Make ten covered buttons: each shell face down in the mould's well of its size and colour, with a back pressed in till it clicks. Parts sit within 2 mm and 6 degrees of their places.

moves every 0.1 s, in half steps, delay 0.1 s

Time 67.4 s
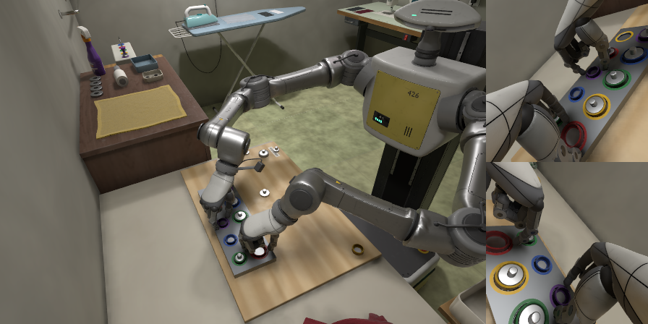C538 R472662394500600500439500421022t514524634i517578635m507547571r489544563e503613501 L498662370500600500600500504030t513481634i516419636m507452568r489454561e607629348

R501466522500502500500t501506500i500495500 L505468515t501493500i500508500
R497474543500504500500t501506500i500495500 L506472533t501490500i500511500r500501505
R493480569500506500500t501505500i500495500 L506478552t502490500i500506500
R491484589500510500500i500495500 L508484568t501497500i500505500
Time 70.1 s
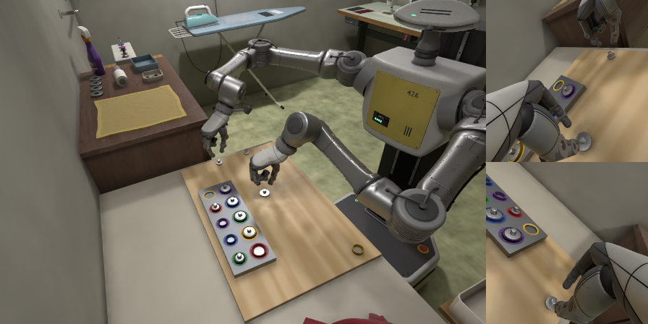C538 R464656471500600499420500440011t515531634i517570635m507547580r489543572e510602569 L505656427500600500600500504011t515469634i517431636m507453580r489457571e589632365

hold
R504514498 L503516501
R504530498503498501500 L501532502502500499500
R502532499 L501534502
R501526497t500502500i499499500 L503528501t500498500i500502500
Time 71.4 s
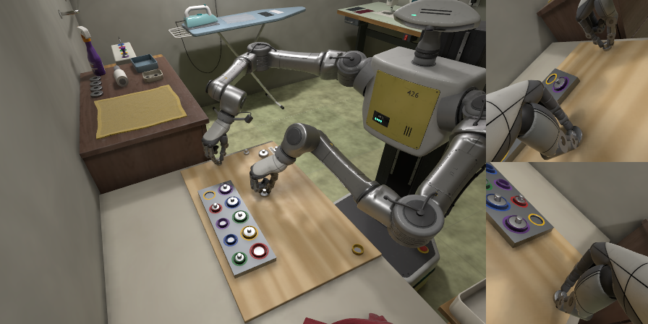C538 R464665470500600501421500439001t516538635i517563636m507547580r489543572e510605569 L505665427500600500600500504002t516463634i517438636m507453580r489457571e590637365

R502482499t501510496i502490496m500500496r500500497 L502482499t501492497i502509497e497484497
R503466497t501511496i502489496r500500497 L503466497t501490497i502509497m500500497r500500497
R506458480t501511497m500500497r500500497 L502458484t501489497i502510497m500500497r500500497
R507458457500498500500t501511497m500500497r500500497 L500460470500498500500t501489497i501511496m500500497r500500497
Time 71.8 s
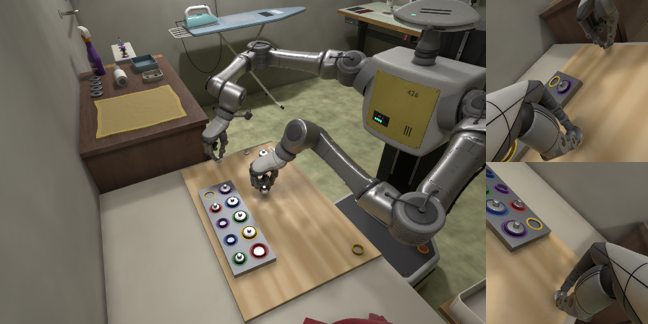C538 R464660470500600501421500439000t517539634i518562635m507547577r489544569e510604569 L505660426500600500600500504000t516462634i518439635m507453576r489457568e590634365

R510466432500496500500t501511497m500500497r500500497 L497468449t501489497m500500497r500500497
R512476414500494500500t501511497m500500497r500500497 L494476433500498500500t501489497m500500497r500499497
R513486400500492500500t501511497m500500497r500501497 L493486424500496500500
R513494396501492502500t501511497m500500497r500501497 L494494422t501489497m500500497r500499497
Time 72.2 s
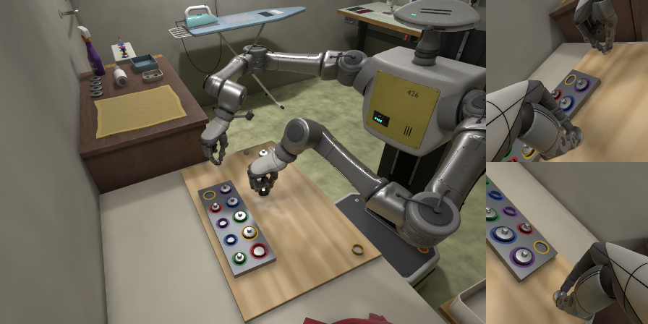C538 R466654454500600501423501436000t517539634i518562635m507547573r489544565e505604557 L503654414500600500600500505000t516462634i517440635m507453572r489456564e593630360

R515496395499494503500t501511496m500500497r500501497 L494498422500496500500
R516496397498494501500t501511496m500500497 L493498420t501489497m500500497r500499498
R514498398498494501500t501511496m500501497r500501498 L494498422499496503500
R514498398499494503500t501510497i501489496 L493498420
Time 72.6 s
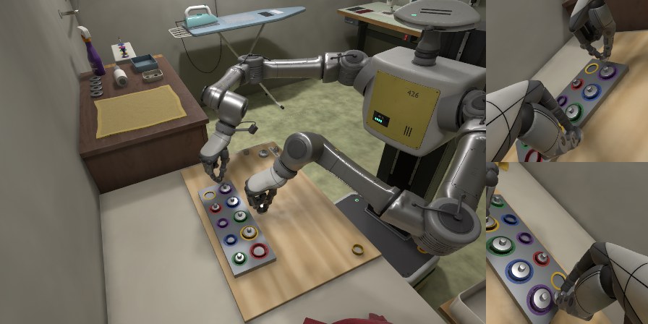C538 R468654431501600501426501432000t517540634i518562635m507547570r489545562e500606537 L501654397501600501600499508000t516462634i517440635m507452570r489455561e598629354

R515498395499492503500 L493498420500496500500t501489496m500499498r500499499
R514498398499492503500 L494498422500496500500e519488483
R513498405498494501500t501511497r500501500 L494498426498496501500
R512498414498496501500t501511497 L495498434
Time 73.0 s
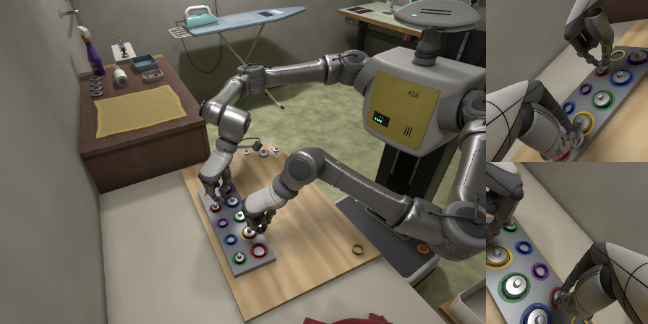C538 R470654408500600501430501428000t517539634i517562635m507548568r489546561e500607515 L499654379500600500599500511001t516462634i517440635m507451567r489454560e604627350

R510500432499496503500t501511497 L497498449
R506500454499496503500t501511496 L498502466501498502500
R504500479t501511496 L500500485
Rt501511496
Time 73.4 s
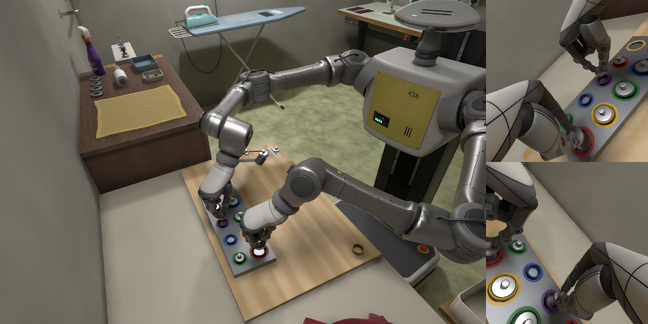C538 R472654394500600501432501426000t517539634i517562635m507548568r489546561e503607500 L498655369500600501599500512001t516462634i517440635m507451567r489454560e606626348

Rt501511497
Rt501511497
R501498502t501511497
Rt501511496
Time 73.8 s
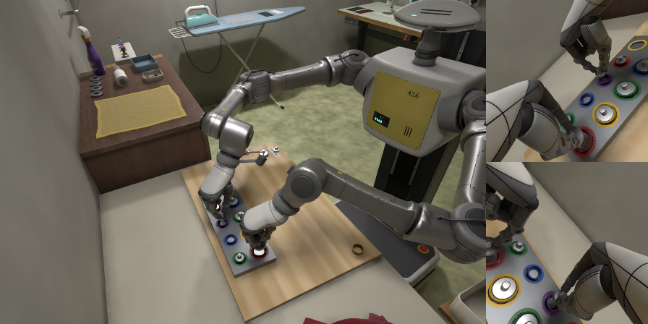C538 R472655394499600500432500426000t517539634i517562635m507548568r489546561e503607499 L498655369500600501599500512001t516462634i517440635m507451567r489454560e606626347

R501498502t501511496
Rt501511496 L502498504
Rt500511497
Rt500511497
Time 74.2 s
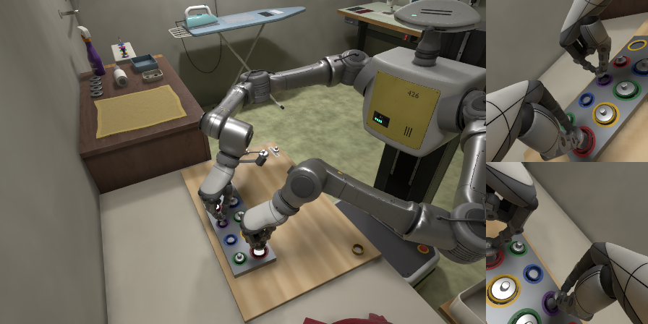C538 R472655394499600500432500426000t517539634i517562635m507548568r489546561e503607499 L498655369500600501599500512001t516462634i517440635m507451567r489454560e606626348

Rt500511497
Rt500511496
R502504504t500511496 L501506502
R502516504499500498500t500511496 L499516503499500498500
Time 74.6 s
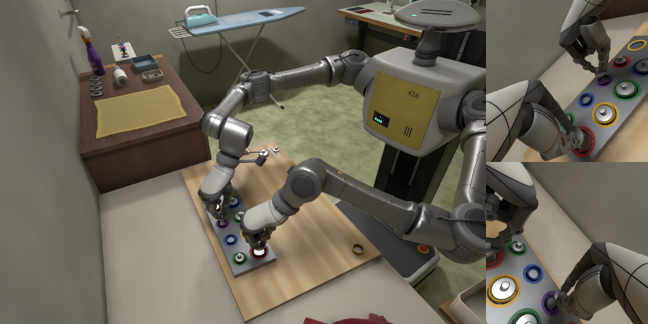C538 R472655394499600500432500426000t517539634i517562635m507548568r489546561e503607499 L498655369500600501599500512001t516462634i517440635m507451567r489454560e606626348

R502522504t500511497 L499522503
R501518502t500511497 L500518504498500501500
R503514501t500505498i501495498 L502512504t501495499i501505499
R503510501t500500499i500500501 L503508501t500501500i500501500
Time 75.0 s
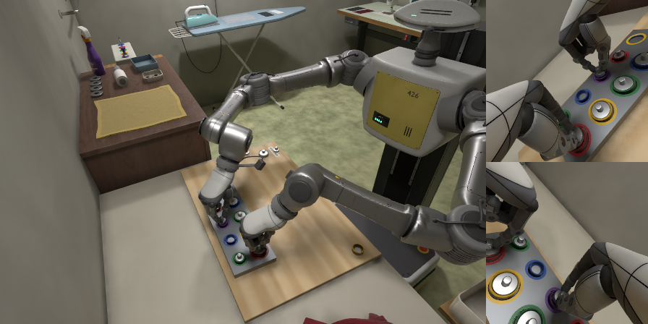C538 R472659395500600500432500426000t517539634i517562635m507548568r489546561e503610500 L497659370500600500599500512001t516462634i517440635m507451567r489454560e606628348

Ri500501500 L503506501i500499500
R501500502t500499500
Ri500500499 Lt500500499i500499500
Rt500499500i500501499 Lt500501500i500499500
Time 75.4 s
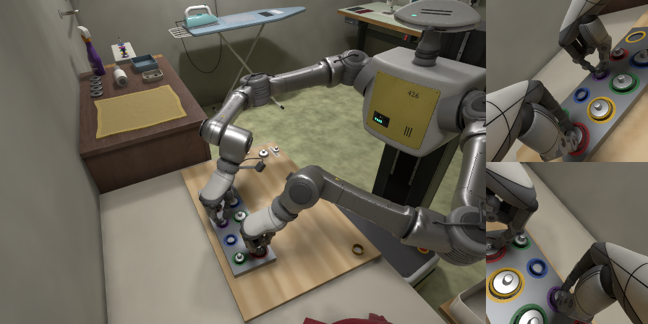C538 R472660395500600500432500426002t516538634i517564635m507548568r489546561e503610500 L497661369500600500599500512003t516464634i517438636m507451567r489454560e606629348

R503496501t499496500i499504500 Lt499504500i499496500
R503494501i499504500 L503494501
R503486501m500500502r500499502 L503486501m500500501r500500501
R502478504r500499505 L501476502t500500501i500497500m500500502r500502505
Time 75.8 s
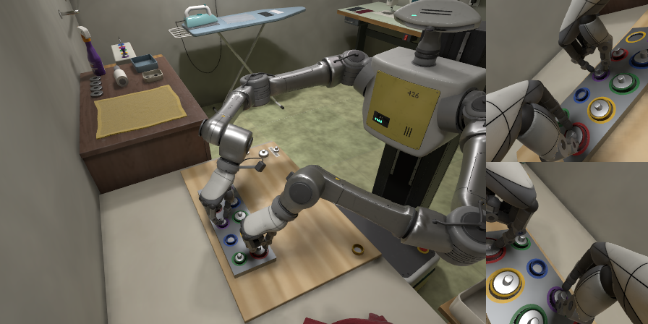C538 R472660394500600500432500426008t516534634i517567635m507548568r489546561e503610500 L498660369500600500599500512008t516468634i517435636m507451567r489454560e606629348

R508478509i500501500m500499507r500497507 L510478502t500499500i500497500m500502508r500501506
R519488522t500499500m500499505r500498507 L528488503m500501505r500501506
R521500523m500497505r500499505 L531500502m500501508r500501506
R510510513m500498504r500500503 L517510499m500500505
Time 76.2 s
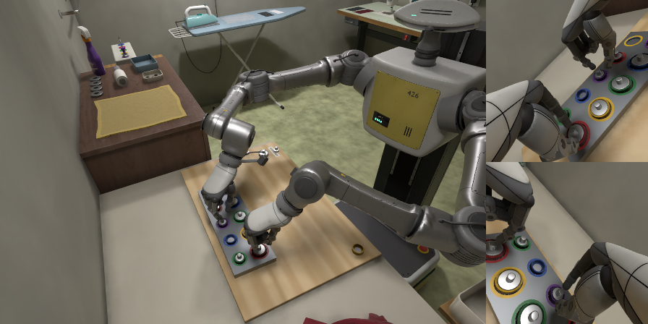C538 R474657397500600500432500426008t516533634i517569635m507547574r489543568e502608502 L501657370500600500599500512009t516467634i517431636m507453573r489455567e608628347

R500522504m500499504r500500502 L504522498m500500506r500501503
R495530504 L502536495m500500502
R496534506 L504544494i499499500m500500502r500500501
R495532504i499502501m499501501 L502542495
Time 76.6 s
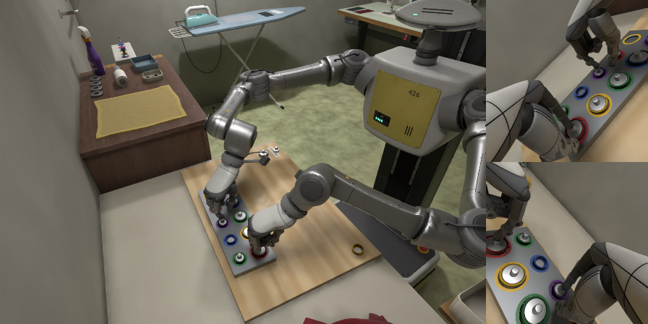C538 R475658398499600498432498426007t516533634i517567634m507545578r489544571e502610504 L502658369497600499599503512008t516467634i517432635m507453579r489456571e610630346

R496520502m499501501 L501528497
R500498500i499503502m500501501 L501500502
R504482509t500498501i499505502m500501502 L511484504t499506500i499491502e496474495
R509476531502502499500m500501501 L523476503500506496500t499509500i499486501e510478489
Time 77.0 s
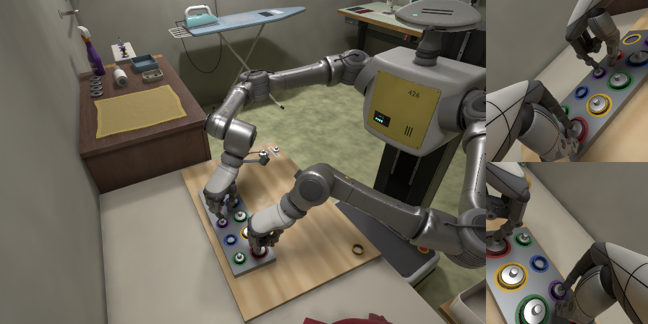C538 R474658398500600499432500426008t516533634i517567635m507546579r489544571e502609504 L502658369499600500599501512008t516467634i517432635m507453580r489456571e610630346

R516474556500504500500t500499500 L543474503499512498500t498509500i499486501e528490483
R518482580500504500500i500499500 L559482505499516498500i500495500e542494477
R517490593502504499500i500499499 L566490501500518500500i500501500
R518496601502506499500 L570496500502520499500
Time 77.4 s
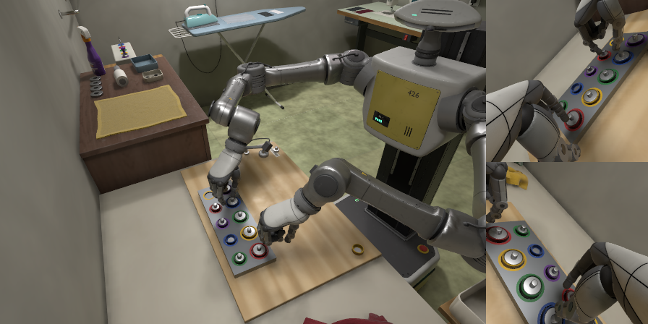C538 R477654412499600499430499428012t515531634i516571636m507547580r489544571e500606515 L512654370500600499600500503024t514476634i516419636m507453580r489456571e617626342

R519498603502506499500i500499499 L574498500502520499500
R518498606501506497500 L576500499499520498500
R518498606501506497500 L574498500499522498500
R518498606501506497500 L574498500502522499500
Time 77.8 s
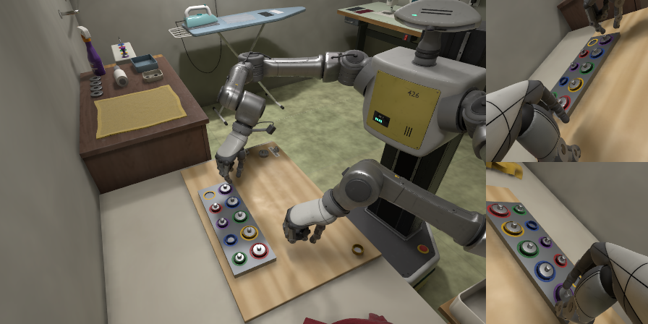C538 R481654434500600499427499432011t515531634i517570635m507547580r489544571e500604537 L528654369500600499599500488024t514477634i516421636m507453580r489456571e631626336

R520500605502506499500 L574500500502522499500
R519500603502506499500 L574500500501520497500
R517498604502506499500 L574498498501520497500
R518498606501506497500 L574498498502522499500
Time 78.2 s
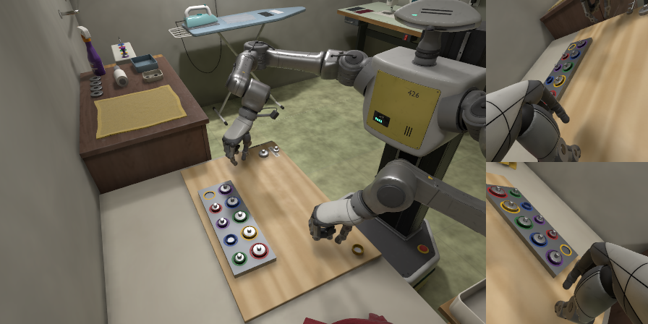C538 R485654457499600499424499435011t515531634i517570635m507547580r489544571e506600559 L544654369500600499596500472024t514477634i516421636m507453580r489456571e647624332

R518500601501506497500 L572500499502522499500
R516502596502506499500 L570502500500520500500
R513506579500504500500 L556506499500516500500
R511510559500504500500 L541510499501512497500
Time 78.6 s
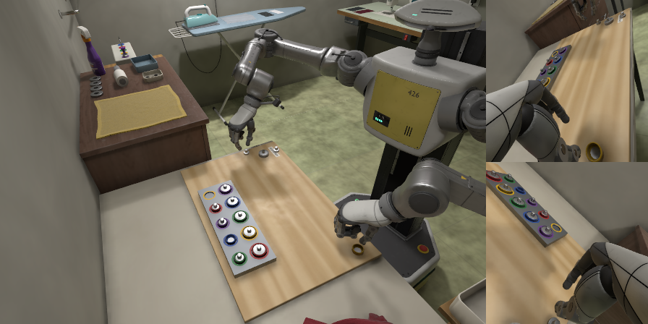C538 R489654478500600500421499438011t515531634i517570635m507547580r489544571e517595579 L559655369499600499591500458024t514477634i516421636m507453580r489456571e662619331

R506508534 L525508498
R502504514 L511506500502502499500
hold
hold
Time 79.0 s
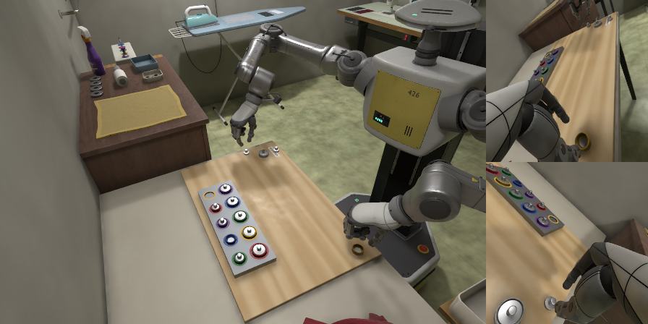C538 R490656485500600500420500440011t515531634i517570635m507547580r489544571e523592586 L563656369500600500589500454024t514477634i516421636m507453580r489456571e668618331

L502498499
R503508501
R502524499
R502534499
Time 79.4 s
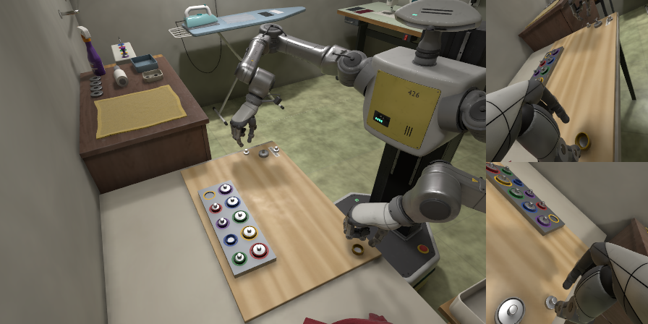C538 R490658485500600500420500440011t515531634i517570635m507547580r489544571e522592586 L563656369500600500589500454024t514477634i516421636m507453580r489456571e668618331

R503534501 L501498502
R503524501500500500500t500502500i500498500
R503516501t500504500i500496500
hold
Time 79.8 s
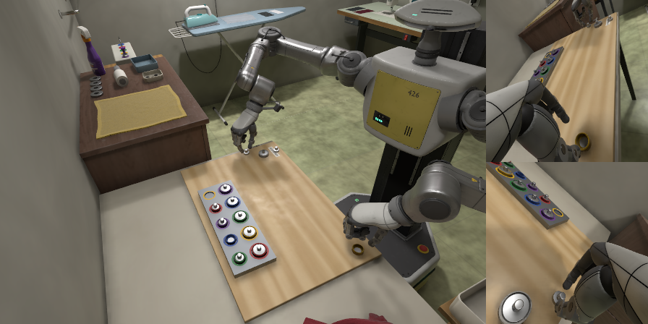C538 R490664485500600500420500440010t516532634i517569635m507547580r489544571e521595585 L563656369500600500589500454024t514477634i516421636m507453580r489456571e668618331

R502502499t500504500i500496500
Rt500503500i500496500
Rt500503500i500496500
Rt501503500i501496500
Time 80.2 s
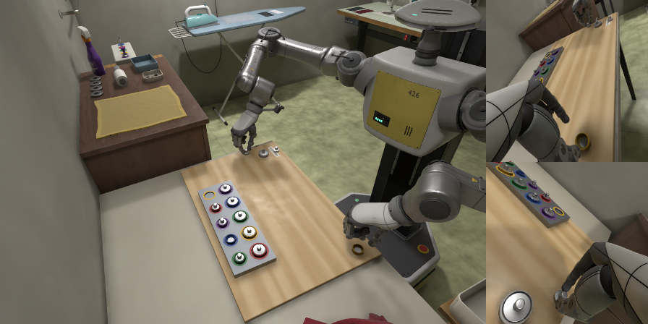C538 R490665484500600500420500440003t516537634i517564635m507547580r489544571e521596585 L563656369500600500589500454024t514477634i516421636m507453580r489456571e668618331

Rt501504500i501495500
R501488502t500501499i500498499
R501474502t501505498i501494497m500500498r500500499
R500462491t501510497i502490496m500500496r500500497
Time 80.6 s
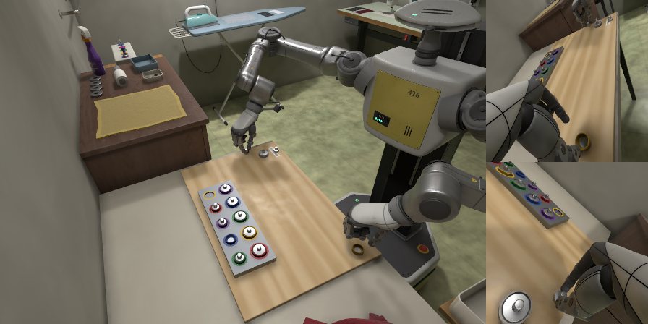C538 R490664485500600500420500440001t516537634i517562636m507547580r489544571e521596585 L563656369500600500589500454024t514477634i516421636m507453580r489456571e668618331

R499458472500498500500t501511497
R496464447t501511497i501491497m500500497r500500497
R494472426502496499500t501510497i501490497m500500497r500500497
R492482412500494500500t501510497m500500497r500500497
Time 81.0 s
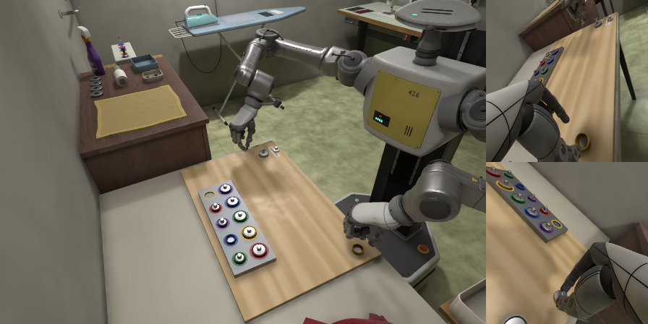C538 R489656476500600500421500439000t517539634i518561635m507547576r489544568e518595580 L563656369500600500589500454024t514477634i516421636m507453580r489456571e668618331

R491492406t501510497m500500497r500500497
R492496403500496500500t501510497m500500497r500501497
R491498401501494502500
R491498401t501510497m500500497r500501497
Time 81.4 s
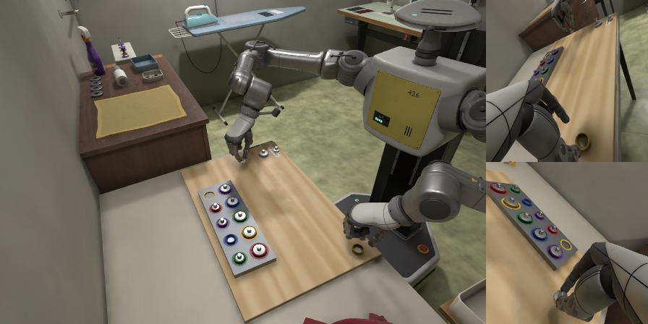C538 R487654455501600501424501436000t517538634i518561635m507548572r489544564e507601561 L563656369500600500589500454024t514477634i516421636m507453580r489456571e668618331

R492498403498496501500
R492498403498494501500t501510497m500500497r500501498
R490498404
R490498404499496503500
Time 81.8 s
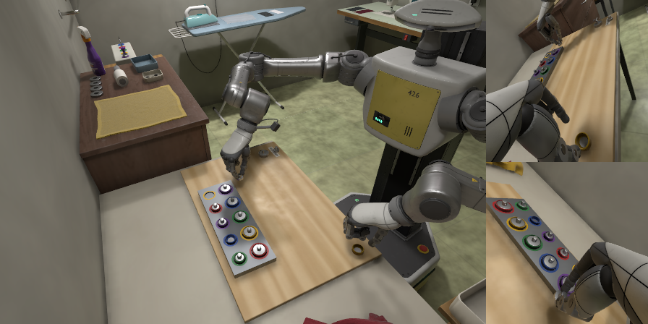C538 R484654433501600501426502433000t517538634i518561635m507548569r489545561e501605540 L563656369500600500589500454024t514477634i516421636m507453580r489456571e668618331

R490498402497494503500t501510497m500501499r500501499
R490498402
R490498404498496501500
R490498404498494501500
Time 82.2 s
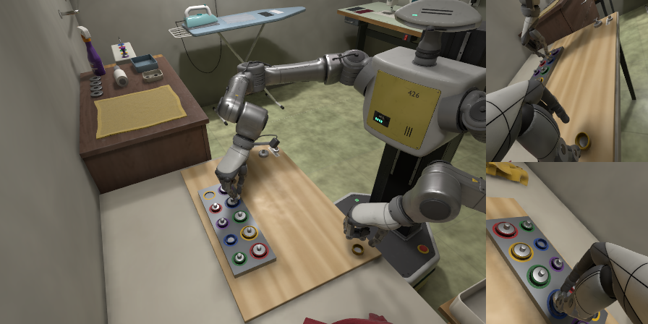C538 R482654411501600501428501430000t517538634i518561635m507549568r489546560e500606519 L563656369500600500589500454024t514477634i516421636m507453580r489456571e668618331

R489500405
R489498406497496503500
R490498413497496503500
R491498430496496502500
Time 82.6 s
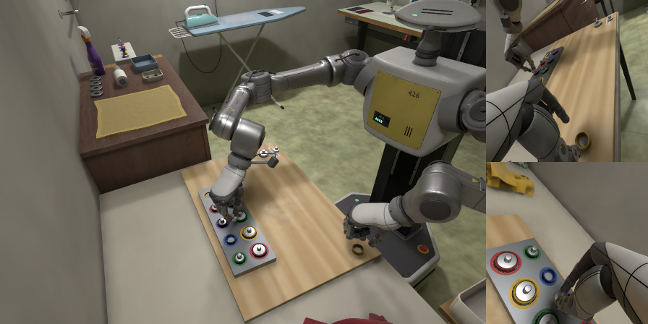C538 R480654389501600502431502428000t517538634i518561635m507549568r489546560e504607497 L563656369500600500589500454024t514477634i516421636m507453580r489456571e668618331

R493500449
R493500470
hold
hold
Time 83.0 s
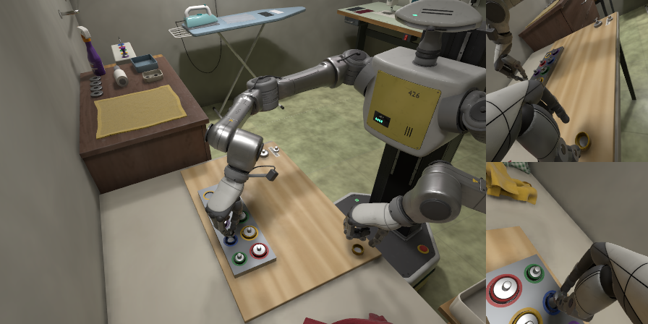C538 R479655379501600501432501427000t517538634i518561635m507549568r489546560e509607484 L563656369500600500589500454024t514477634i516421636m507453580r489456571e668618331

R500498504
hold
R502506504 L501510502
R500516504 L502528505
